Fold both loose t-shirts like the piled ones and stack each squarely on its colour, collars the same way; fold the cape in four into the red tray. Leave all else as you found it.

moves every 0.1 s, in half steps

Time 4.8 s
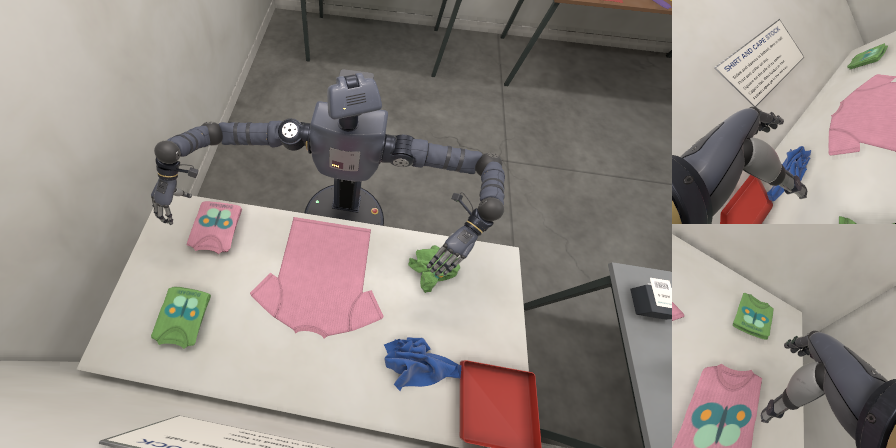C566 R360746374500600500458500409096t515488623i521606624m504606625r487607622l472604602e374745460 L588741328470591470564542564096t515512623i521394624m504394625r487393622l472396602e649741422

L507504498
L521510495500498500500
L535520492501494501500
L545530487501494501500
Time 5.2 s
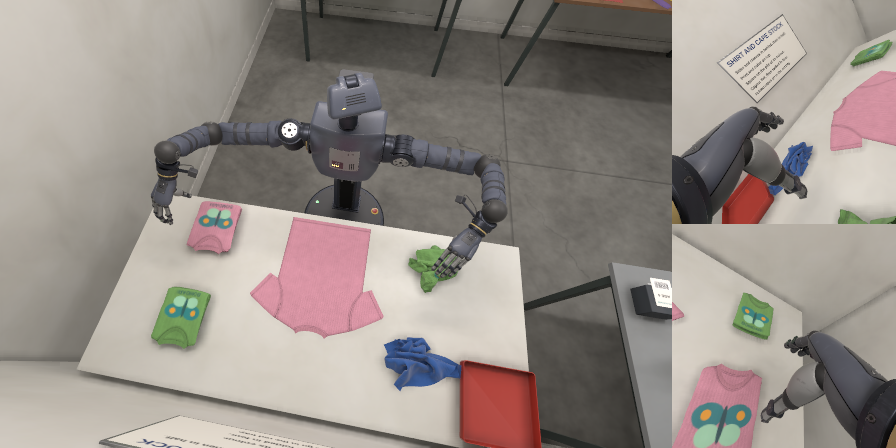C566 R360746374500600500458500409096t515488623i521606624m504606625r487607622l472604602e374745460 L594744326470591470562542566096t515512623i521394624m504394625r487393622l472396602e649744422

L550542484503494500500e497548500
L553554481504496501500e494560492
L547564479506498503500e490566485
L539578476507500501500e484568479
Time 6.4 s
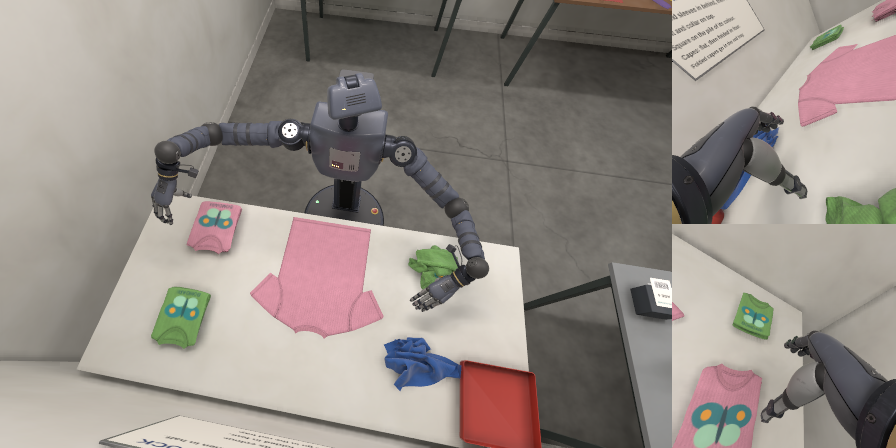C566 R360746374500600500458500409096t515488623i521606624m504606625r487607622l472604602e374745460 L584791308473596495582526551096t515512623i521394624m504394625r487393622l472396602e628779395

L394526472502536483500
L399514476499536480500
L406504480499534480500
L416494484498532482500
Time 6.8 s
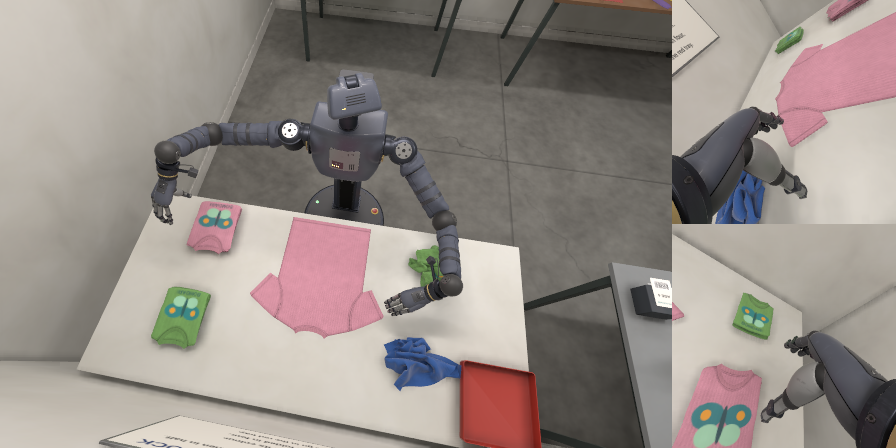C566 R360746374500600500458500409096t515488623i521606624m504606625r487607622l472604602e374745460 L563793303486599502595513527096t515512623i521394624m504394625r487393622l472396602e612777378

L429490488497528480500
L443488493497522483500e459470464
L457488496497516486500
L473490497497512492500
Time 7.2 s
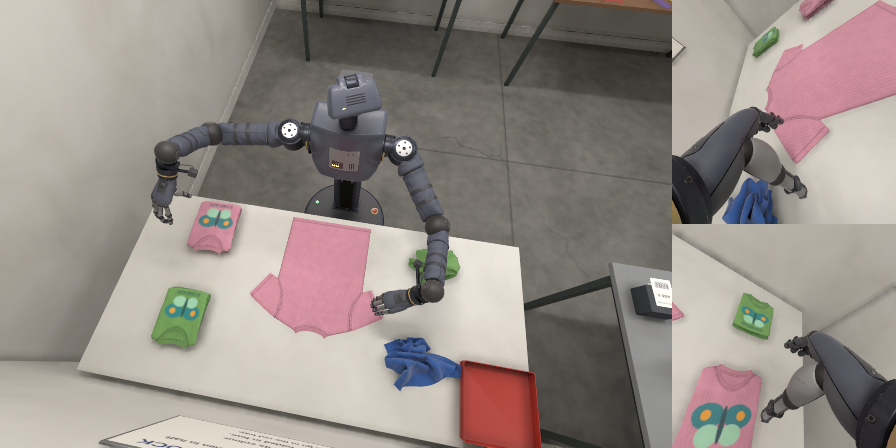C566 R360746374500600500458500409096t515488623i521606624m504606625r487607622l472604602e374745460 L552791301499600501599501511096t515512623i521394624m504394625r487393622l472396602e602771370

L486496498498506496500
L496498499499502499500
hold
L500500500500500500500
hold
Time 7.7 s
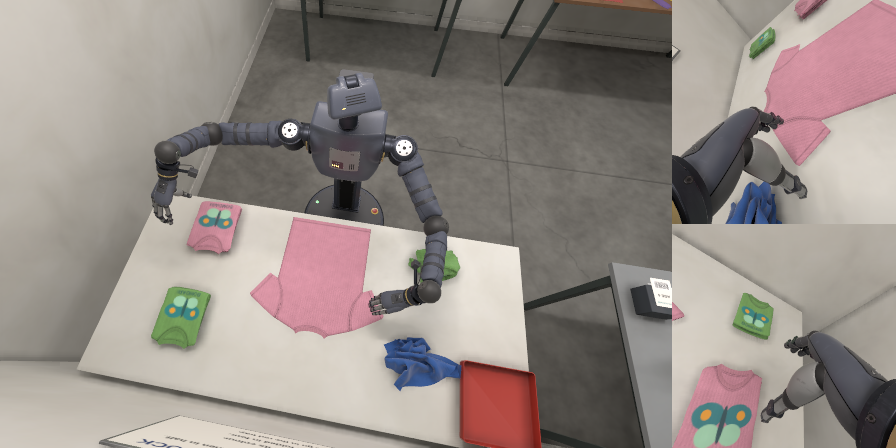C566 R360746374500600500458500409096t515488623i521606624m504606625r487607622l472604602e374745460 L551791301500600500600500510096t515512623i521394624m504394625r487393622l472396602e600770369

R507500498500498500500t500501500r500498500l500499501 Lr500502500l500501501
R541508495500488500500t500506502i500497501m500498500 L499502499t500494502i500503501m500502500
R577514488500478500500t500503501m500497500r500497500l500498501 L497506497500502500500t500497501m500503500r500503500l500502501
R594518487500474500500m500497500 L497508497t500492502i500504501r500503500
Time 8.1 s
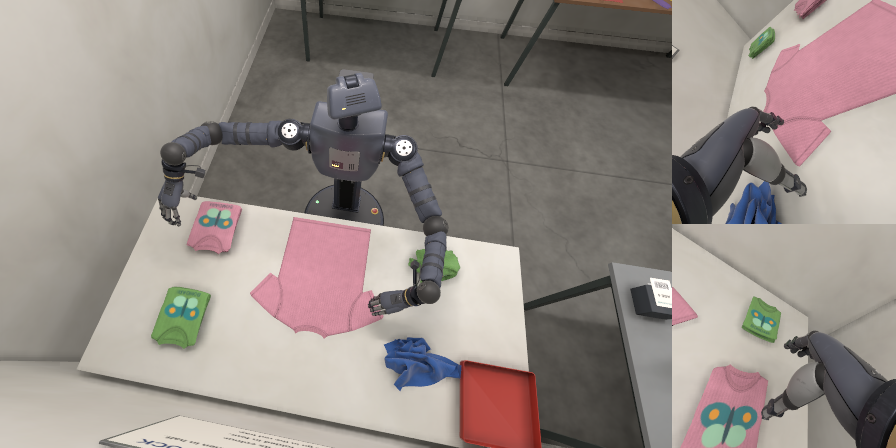C566 R368747373500600500466500406096t515492624i521604625m504605625r488604622l472603603e374745461 L551791301500600500600500509096t515509624i521396625m504395625r488395622l472397603e600770368

R597518487500472500500t500501500i500497500m500496500r500497500l500499501 L497508497500502500500t500481504i500511503m500507501r500504500l500503502
R596520489500472500500t500505501i500497501m500499500l500499501 L497508497t500498500i500502500m500501500l500502501
R595520490499472499500t500503500i500497500m500497500r500497500l501500500 L496508496500502500500t500492501i500505501m500503500r500504500l500503502
R596522491500472497500t500506501i500497501l500497501 L496510496t500508498i500497499m500502500l501500500
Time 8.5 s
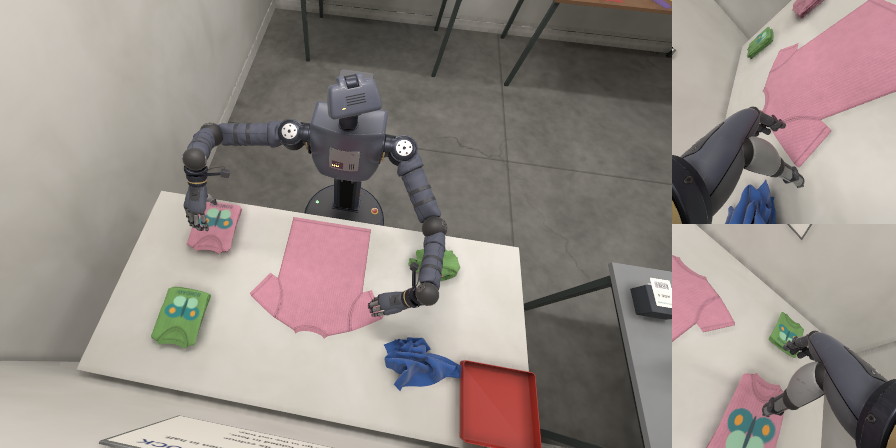C566 R389752370499600500486500401091t515495625i521600626m504602625r488601622l472602604e375746459 L550793300500600500600500508084t515501626i521404627m504399626r488400622l472400605e599771368

R596524491501472499500t500514502i500492501m500495500r500496500l500497502 L497510497500502500500t500503499i500496499m500504500r500504500l500501500
R595524493500472500500t500501500i500500499m500499500 L497510497i500494498m500504500l500503501
R593524494500472500500t500510501i500496500m500497500r500496500l500497502 L497508497500502500500i500500498m500504500r500504500l500502501
R593524497499472499500t500495498i500502499m500497500l500501499e505512466 L497508497t500500499i500503499m500504500l500503502
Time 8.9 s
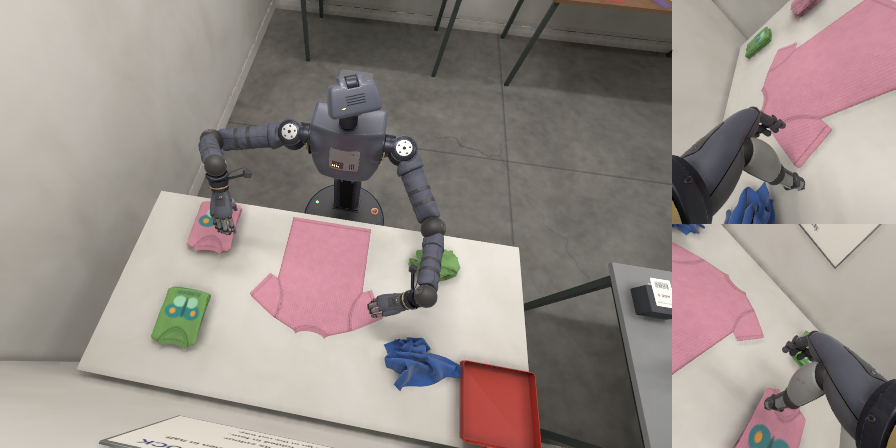C566 R410757369499600500507500400080t515502626i521596626m504599625r488597622l472598605e375750453 L549795299500600500600500506085t515503625i521403627m504404626r488404622l472402605e597771368

R593526497500472497500t500502500i500498500r500497500l500497501e506512462 L497508497500502500500t500498500i500505499m500505500r500504500l500504502
R592528499501472499500t501515500i500490501m500493500 L497510497t500497500i500501499l500501501
R592528499500472500500t500500499i500497500m500496500r500497500l500497501 L497510497500502500500t500497500i500502500m500504500r500504500l500503501
R593528500500472500500t500502500i500499500m500498500 L497510497t500497500i500503500
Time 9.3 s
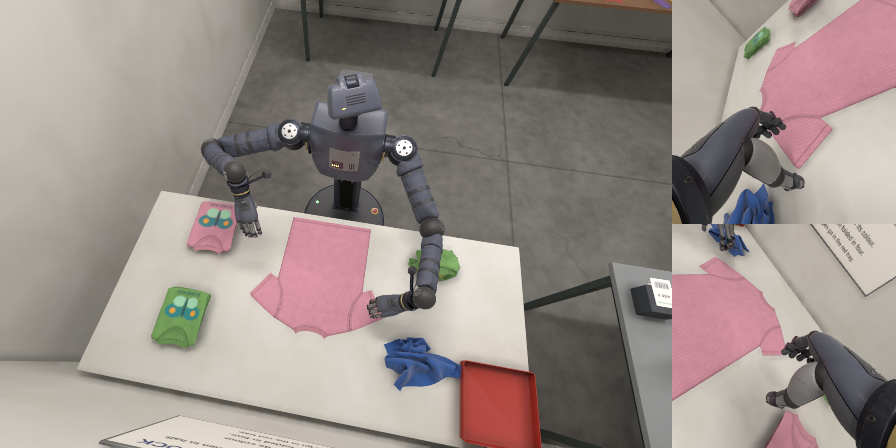C566 R430763368500600500528500404064t516511626i521589626m504592625r488594622l473592608e376754444 L549797299500600500600500505078t515501625i521407626m504409626r488408621l472405607e596771367

R592528502499472499500t500509499i500495500m500495500r500496500l499500500 L497510497500502500500t500497500m500504500r500504500l500505502
R592528502499472499500t500497499i500503499m500499500 L497510497t500497500i500503500
R591530503501472499500t500506499i500498500m500497500r500496500l499501500 L496508499500502500500i500503500m500504500r500504500l500502500
R589530502500472500500t499492499i500500499m500499500 L497510500500502500500t500497500
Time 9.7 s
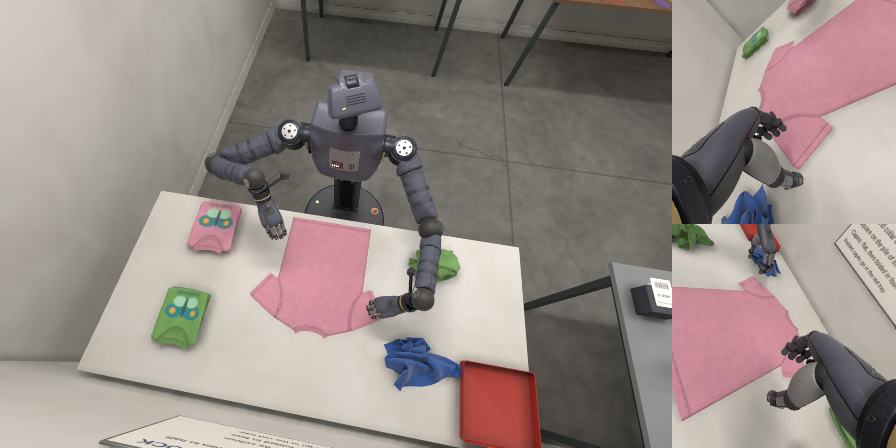C566 R450769369500600500547500412065t515510625i521591626m504590625r488590622l473589609e381759431 L548799298500600500600500504070t515497625i521411626m504413626r488412621l472411609e595772367

R591530503500472500500t500498500m500496500r500496500l500499500 L499510499500502500500i500503500m500503500r500504500l500503500
R589530504500474500500i500497500m500497500 L499510499t500498500i500503500
R589532507499474499500t500506500i500501500m500499500r500496500l500497500 L499510499t500497500m500503500r500503500l500503500
R589534510499474499500t501516499i500496501m500498500 L499510499i500503500
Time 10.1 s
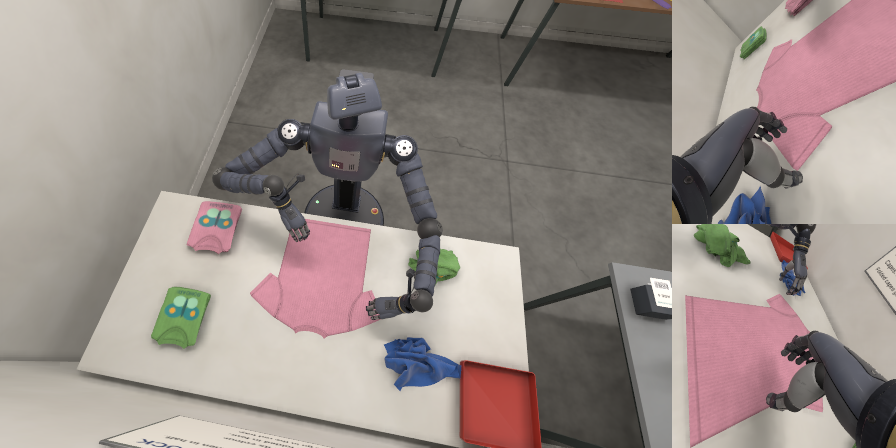C566 R469776370500600500564500423063t515509625i521587626m504587625r488586622l473588609e389765417 L547802298500600501600500503064t515495625i521415626m504416626r488416621l473414609e594772367

R588536512500474500500t500503500i500496500m500496500r500496500l500497500 L499510499500502500500t500494500i500503500m500504500r500503500l500503500
R588536512500474500500i500496500 L499510499t500497500i500503500
R588536512501474499500t499495500i500498499m500495500r500496500l500496500 L497510497t500497500i500504500m500504500r500504500l500502500
R588538514501474499500t500501500i500500499m500499500 L496510499t500497500i500504500
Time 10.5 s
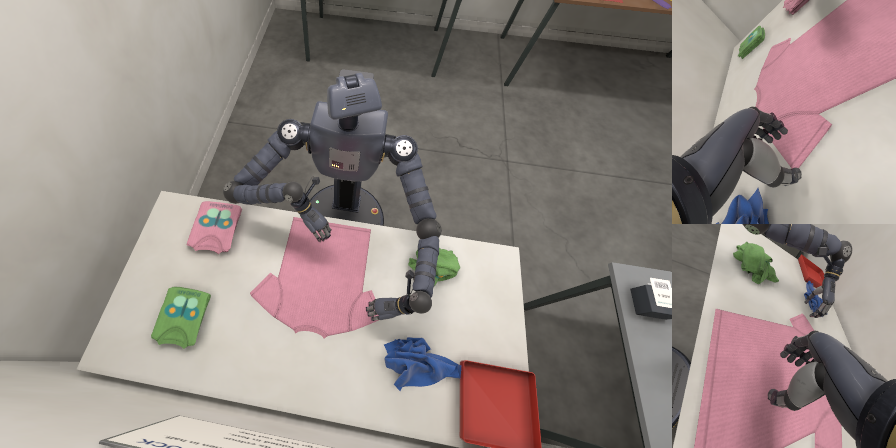C566 R489784372500600500578501437055t515513625i521583626m504583625r488582622l473585609e401772405 L547804297500600501600500502056t515491625i521418626m504419626r488419622l473417609e594773367

R588540517499474499500t501511499i500497500m500499500r500497500l500497500 L497512500i500504500m500503500r500503500l500503500
R587540519499474499500t500502500i500497500m500497500r500498500l500498500 L497512500t500497500
R587540519500474500500t500506499i500495500r500496500l500497500 L499512499t500496500i500504500m500503500r500503500l500503500
R587542519500474500500t501516497i500488499m500492499l500497500 L499512499l500502500
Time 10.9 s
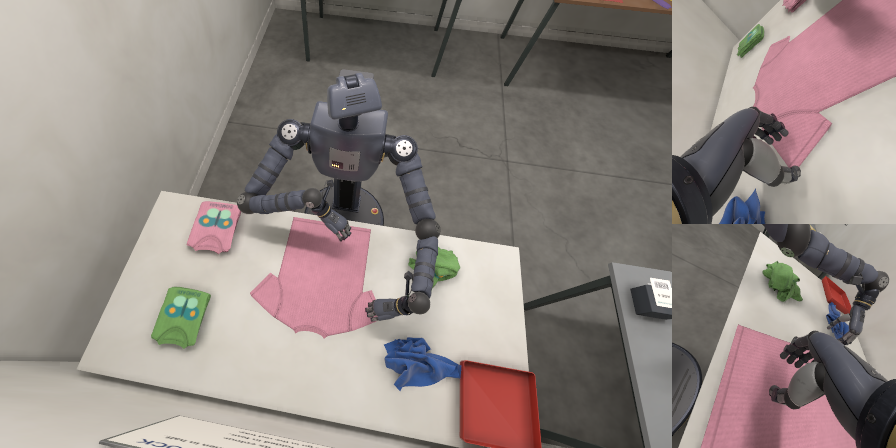C566 R508793376500600500589501454046t515518624i521580625m504580625r488579622l472581609e414778397 L547807297500600501600500502049t515487625i521422626m504423626r488422622l473420609e593774367

R587542521499474499500t500501500i500495500m500495500r500496500l500496500 L500512500499502501500t500496500i500504500m500503500r500504500l500503500
R587544524499474499500t500499500i500499500m500499500 L499510501t500495500
R586544526500474500500t500502500i500498500m500497500r500496500l500496500 L497510500t500492499i500506499m500503499r500503500l500503500
R586544526500476500500t500499500i500499500m499500500 L499512499t501480496i500512498m500507499
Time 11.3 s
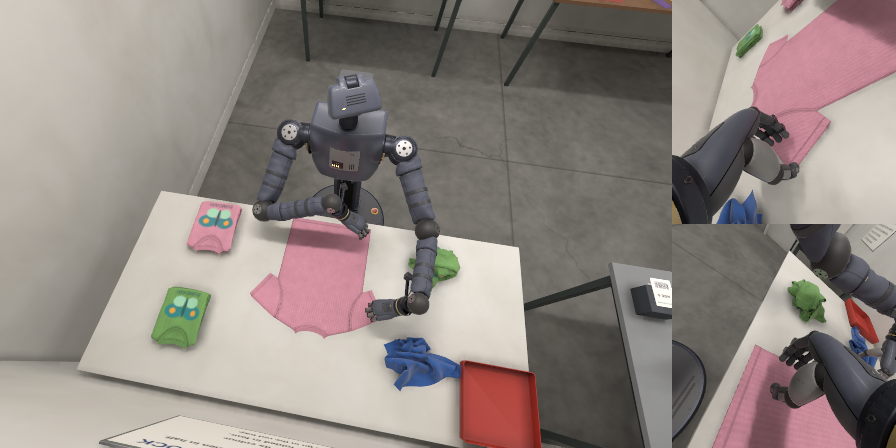C566 R527802381499600500596501472037t515523624i521575625m504576625r488575622l472577609e430783392 L546809297499600500600501501040t515481625i521427626m504426625r488426622l472423609e593775367

R579542525500476497500t500507499i500495499m500497499 L499512499t500497499i500503499m500502499
R549526516500486497500t499495501i500500501m500499500 Lt500502500i500497500m499500500l500501500
R514508505 Lm500498501
R500500500500500500500i500501501m500499501
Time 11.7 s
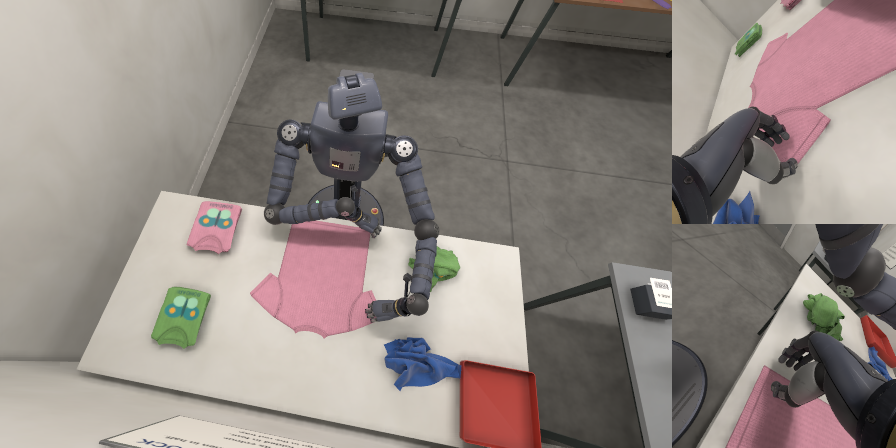C566 R538808384500600500599500483034t515524624i521573626m504573625r488573622l472575609e439786390 L546811297499600500600501501034t515477624i521429625m504428625r488427622l472425609e592775367

R497500500
R500504500 L500502500
R497520500499500499500 L499514501
R496536502500500497500 L494526503500500503500
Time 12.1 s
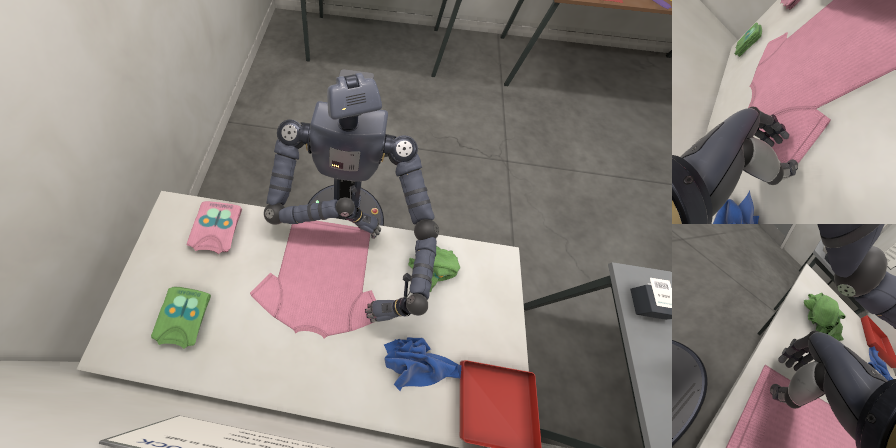C566 R538810384500600500599500483036t515521624i521572626m504572626r488573622l472575609e438787391 L546812297499600500600501501035t515478624i521428625m504428626r488427622l472425609e592776368

R494538503500500497500 L493528502500500506500
R496532502 L496522502
R499522501 L499516501
R500514500 L500514500
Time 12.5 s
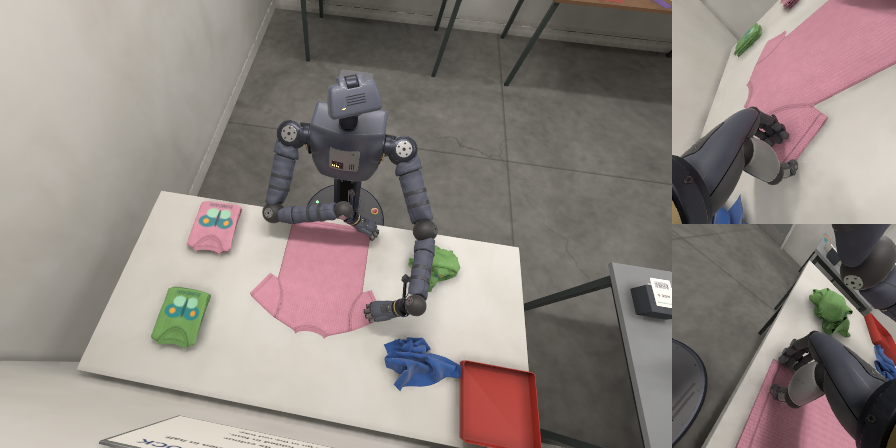C566 R537817385501600500599499483036t515521624i521572626m504572626r488573622l472575609e436791394 L545817297497600500600503501035t515478624i521428625m504428626r488427622l472425609e592778369

R500508500 L500510500
R500506500 L500508500
R500508500
Lt500501501i501500501m499499500
hold
Rt501500501 Lt499501501
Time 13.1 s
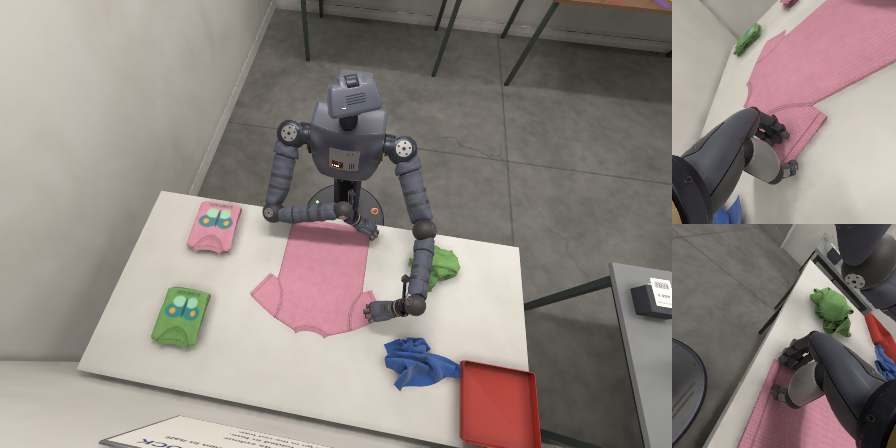C566 R537817385501600500599499483036t514521624i521572626m504572626r488573622l472575609e436791394 L545817297497600500600503501035t515478624i521428626m504428625r488427622l472425609e591779369

Lm500499500
R499506499t502500501 Li500499500
R499504499 L500506500
Rt501501500i500498500m500498500r500498500l500498500 L500504500t499499500i500501500m500502500r500502500l500502500
R497504500t501502500 Li500502500
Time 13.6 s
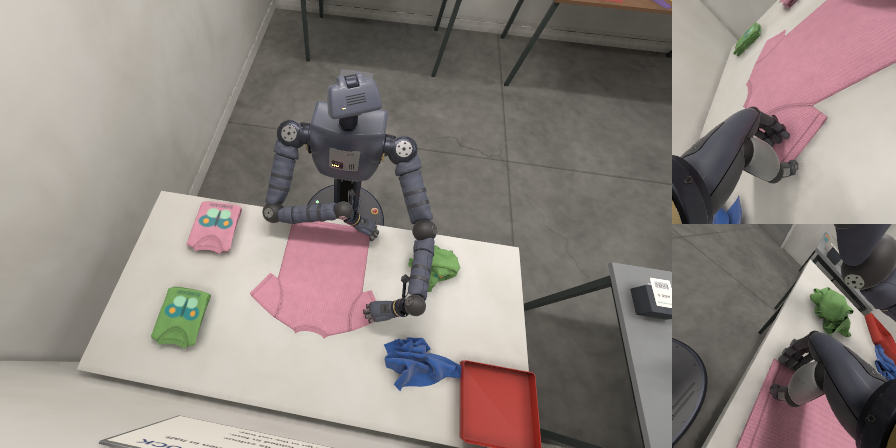C566 R537817385501600500599499483034t515522625i521572626m504572626r488572622l472574609e436791394 L545817297497600500600503501035t515478625i521428626m504428625r488427622l472426609e591779369

Rt501505499i500497499r500494500l500493500 L499504499t500496499i500503499m500501500r500506500l500506500
R497504500t501513497i500493498m500497499r500494500 L497504500t501485496i500508498m500503499r500506500l500506500
R497504500t502523494i500488497m500494498l500495500 L496504499t502473492i499514496m500506498
R496502502t503530489i500485496m500492497 L497502500t504465486i499519494m500509497
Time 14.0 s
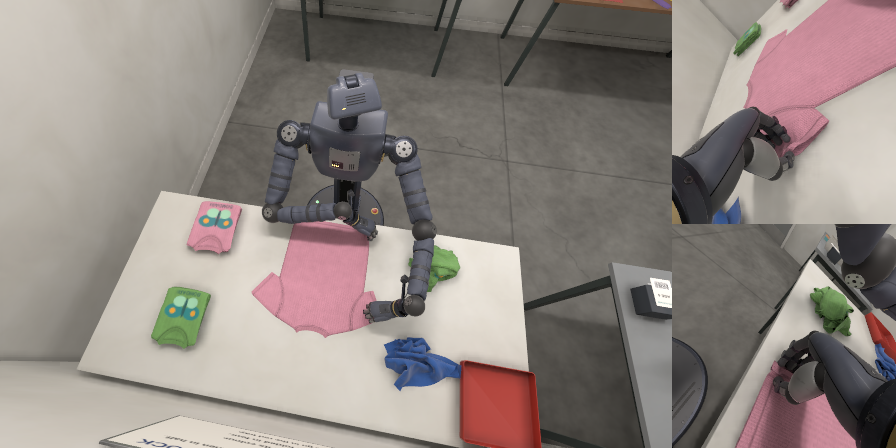C566 R536818385501600500599499483012t516538621i521562623m504567624r488566622l472568609e435791394 L544818297497600500600503501009t516460620i521438623m504433624r488434622l472432609e591779368

Rt504531486i499484495m500490497r500498500l500498500 L497502500t504469485i499518494m501510497r500502500l500502500
R499500501t502518492r500496500l500496500 L497500500t502482491r500504500l500503500
R499500501m500494499r500496500l500496500 L497500500t502483492i500514496m500505500r500504500l500504500
R497500500t502509497i500488497r500495500l500495500 L497500500t502486494r500505500l500505500
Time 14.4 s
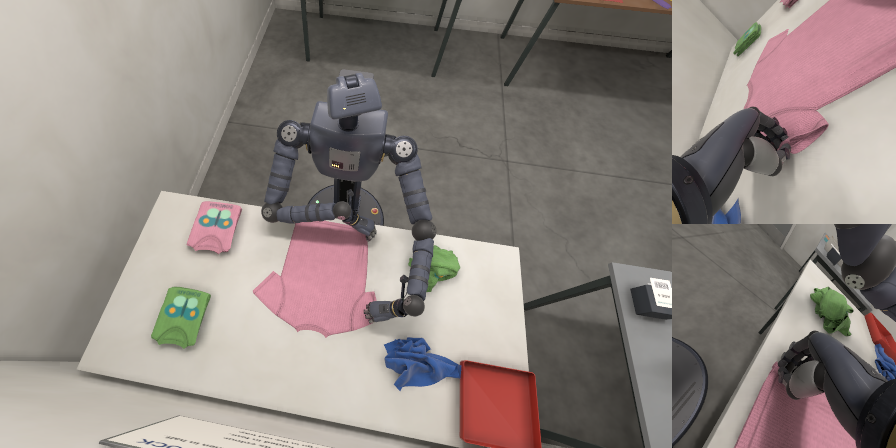C566 R536817385501600500599499483000t516549618i520561624m504561623r488562622l472564609e435791395 L544818297497600500600503501000t517453618i521439624m504440622r488437622l472435609e591779368

R497500500 L497500500m500503500r500504500l500504500
R496502502t502507497i500488497r500496500l501497500 L497500500t501489495i499514496m500503500r500504500l500504500
R496502502t501509496i500488496m500495499l501497500 L497502500t501489495r500503500l500503500
R497502500t501509496r500497500 L496502502t501489496
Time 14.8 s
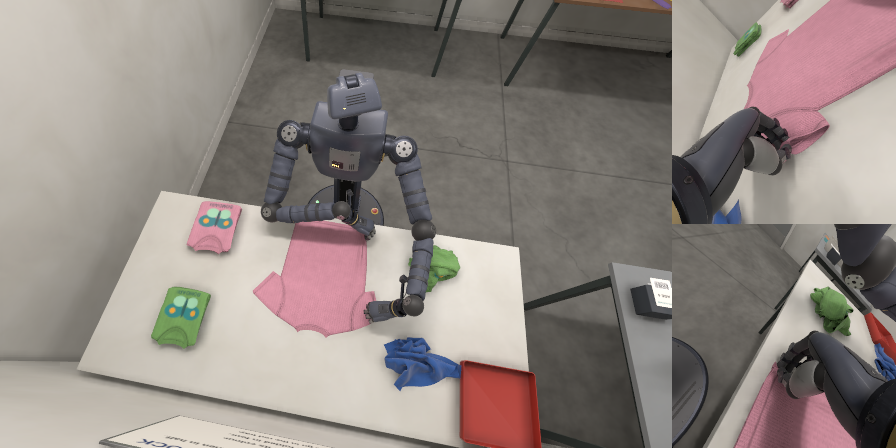C566 R535817385501600500599499483000t516548619i521560625m504560623r488558622l473560609e434791395 L543817297497600500600503501000t517454619i521440625m504442623r488442622l472440609e590779368

R496502499t503517491i499483493m501493498l500498500 L496502499t502483492i499517494m500504499r500502500l501502500
R496502499 L496502499r500502500
R496502502t504523487i499479492m501491497l500499500 Lt503476486i499522491m500507497r500502500l500502500
R497502500t504524486i500478491r500499500l500499500 L497502500r500502500l500502500
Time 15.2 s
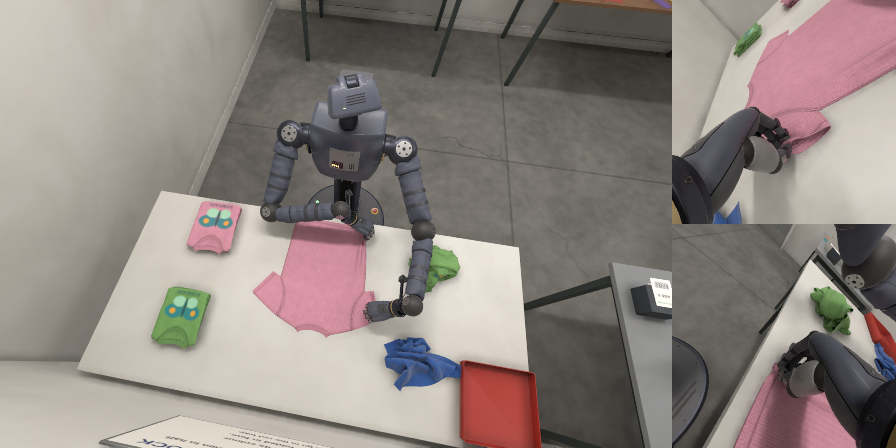C566 R534817385501600500599499483000t516549619i521560625m505557623r488556622l473558609e433791395 L542817297497600500600503501000t518452620i524440625m504445622r488444622l472442609e590779368

R497502500t504525485i500477490m500491496r500498500l500498500 L497502500t503473484i497524490m501506498l500502500
R497502500t504525484i498476489m500491496r500497500l500497500 L497502500t503474484m501506498r500502500l500502500
R497502500t504526484 Lt504474484r500502500l500502500
Rm500491497 Li494522490m500508497l500502500
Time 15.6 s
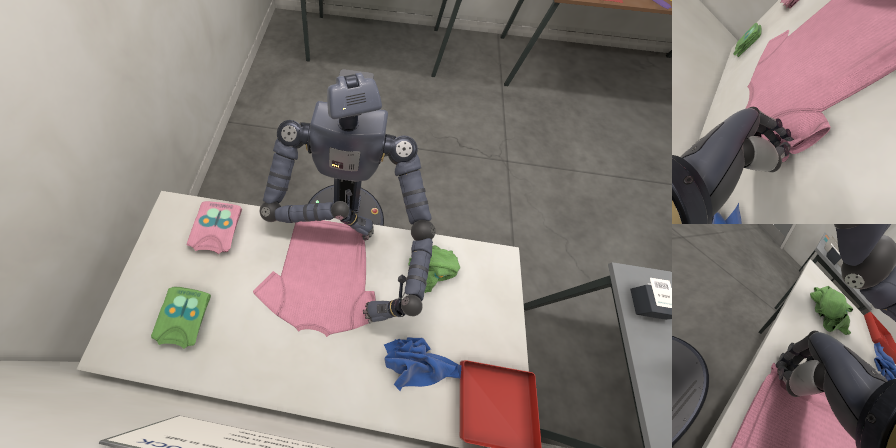C566 R534817385501600500599499483000t517550619i522560625m504554623r488554622l473555609e433791395 L542817297497600500600503501000t516449619i525443625m504445623r488446622l472444609e590779368

Ri498475489 Li494523490r500502500
Rr500499500l500499500 Lt505474483i495524489l500501500
R500500500t505521486i497478490m501494497r500498500l500498500 Li497525489m502509497r500502500l500501500
Lm502509496l500501500
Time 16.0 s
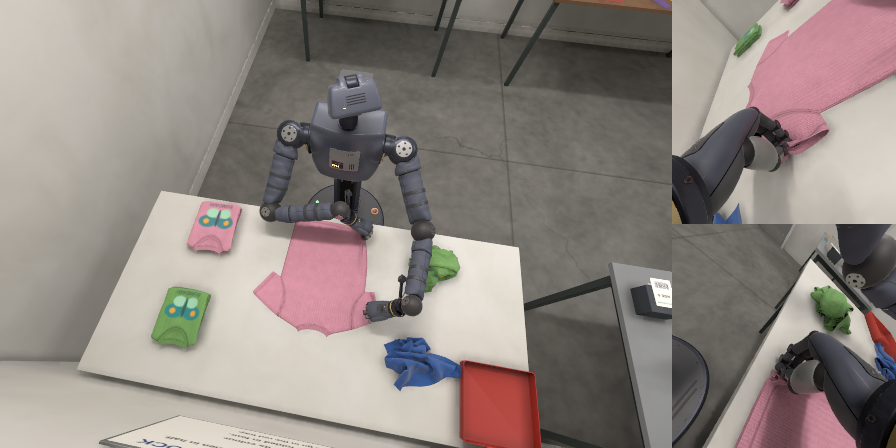C566 R534818385501600500599499483000t515556617i522555625m504551622r488552622l472554609e433791395 L542817297497600500600503501000t514449619i522442626m503445624r488448622l472446609e590779368

Rr500498500 Lt507473483i497526488l500501500
Rt505521486l500499500 Ll500501500
hold
L500504500t506473482m501511495r500501500
Rm501493497 L500502500
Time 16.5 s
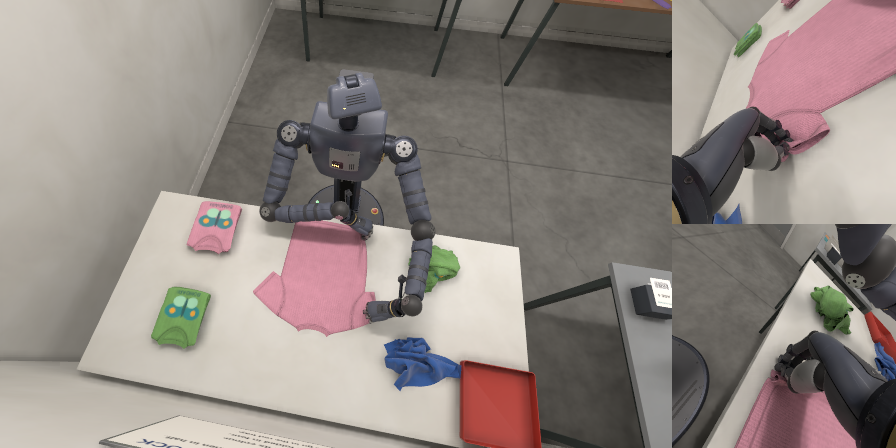C566 R534818385501600500599499483000t515557617i523555625m504551622r488551622l472553609e433791395 L541817297497600500600503501000t515449619i524443626m504444625r488449622l472447609e590779368

R499492501500500497500t500484508i498500501m500503503r500498500l500498500 L494486503
R499480501498500493500t500488508i498497501m500500503r500496500l500496500 L485464505500500497500l500501500
R497476503498500493500i498495500m499499502 L479450505498500496500
R496478504498500493500t500494504i499491498m500497501 L475448506500500494500
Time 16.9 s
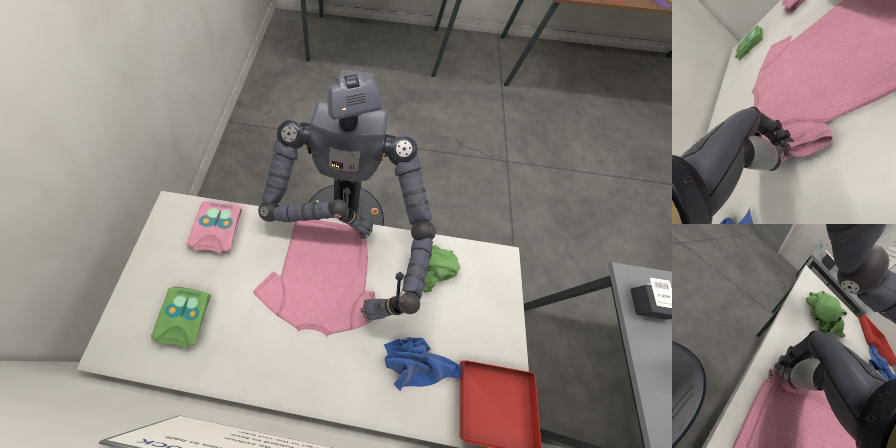C566 R533814386505600499598495484000t515552622i522558627m504551625r488547622l472549609e431791396 L538810298499600500600501501000t515449619i524443626m504444625r488450622l472448609e589777367

R494480503498500493500i499489497m500496500 L473454508
R496486502500500494500t501503498i498487496m501497498 L475462506501500499500
R497492500t503520489i497479491m501493495 L486480503
R499498501t506533478i496471486m501489493
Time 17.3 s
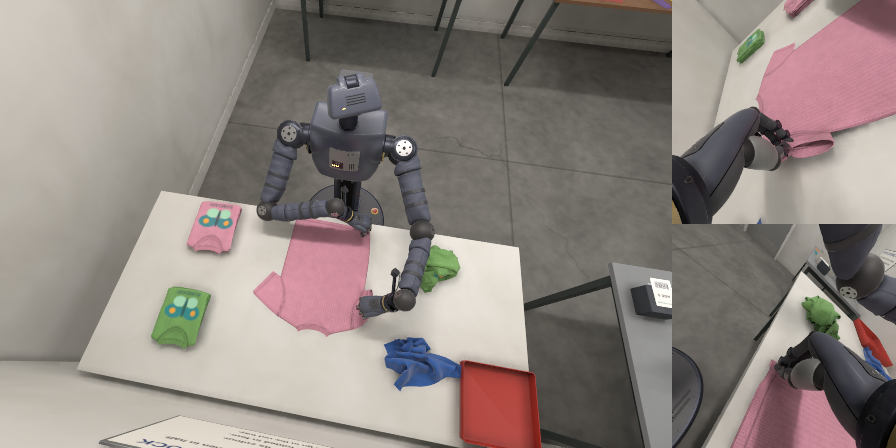C566 R533811386509600499598491484000t515553621i522556627m504549625r488547622l472549609e430791396 L534803299501600500600499501000t515449619i524443626m504444625r488450622l472448609e588774366

Rt506533478i496470485m501488493
Rt503514493i498482493m500494497r500502500l500501500
R500500500t501506495i498486495m499496498r500504500l500504500
Rt500498498i498492497m499498499
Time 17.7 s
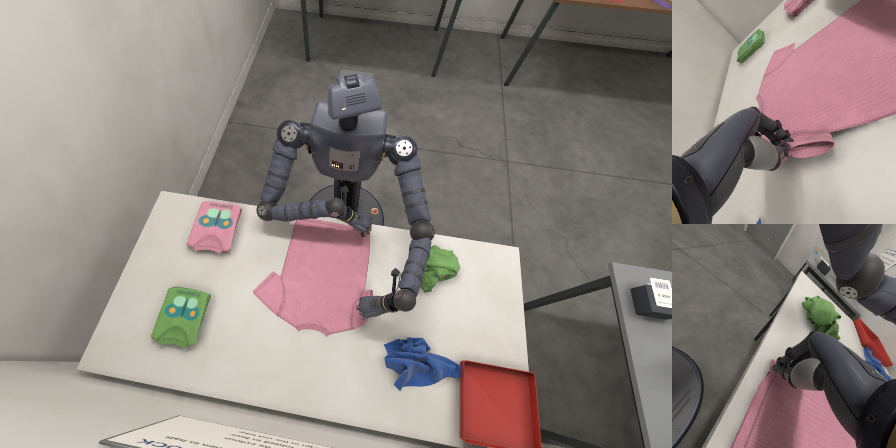C566 R533811386509600499598491484000t515554621i525553626m504549625r488549622l472551609e430791396 L534803299500600500600500501000t515449619i524443626m504444625r488450622l472448609e588774366

Rt499495500i497495499m500499500
Rt499498499i498494498
Rt499495501i500497499m499501501
R503500500t499494501i499498499m499503501r500501500l500501500
